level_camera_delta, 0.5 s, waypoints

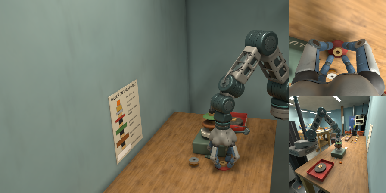R 272 699 1147, 0 100 0, -75 0 -66, 45, tips 0 -32 157, 32 0 157, 0 32 157, -32 0 158. Base. Camera 724, -3 32 95, 100 8 0

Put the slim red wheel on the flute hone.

R500499499500500500475t500513500i489500500m500488500r512500500 B500500500
